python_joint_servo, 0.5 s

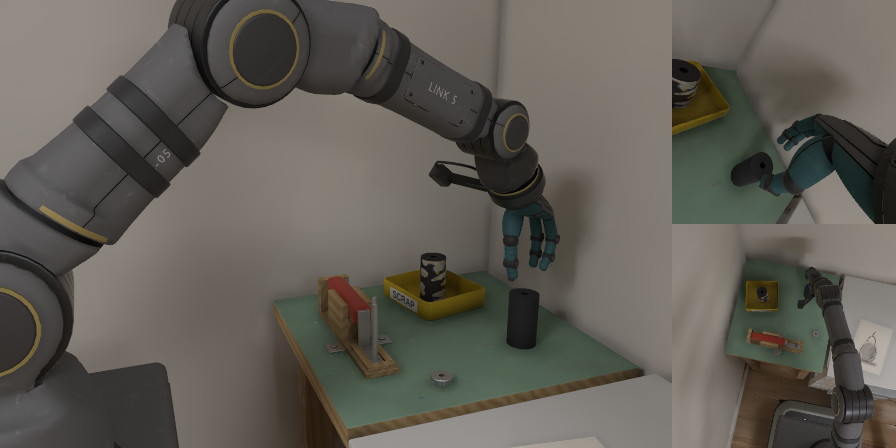R joints -3 40 15 75 -7 29 -5, 628 168 108, 0 0 -100, 93 38 0, 46, tips 12 10 105, 20 68 106, 6 68 105. Torso joints 570. Base. Camera 166 -474 388, 30 91 -28, 95 -31 -2
arm.servo_j([-0.061, 0.697, 0.266, 1.313, -0.126, 0.507, -0.089])
arm.gripper.move(0.046)
arm.move_thumb(0.012, 0.010, 0.105)
arm.move_index(0.020, 0.068, 0.106)
arm.move_middle(0.006, 0.068, 0.105)
torso.move(0.570)
base.move(0.000, 0.000, 0.000)

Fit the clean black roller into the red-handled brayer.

arm.servo_j([-0.065, 0.725, 0.258, 1.339, -0.132, 0.455, -0.087])
arm.move_thumb(0.013, 0.010, 0.105)
arm.move_index(0.020, 0.069, 0.106)
arm.move_middle(0.006, 0.069, 0.105)
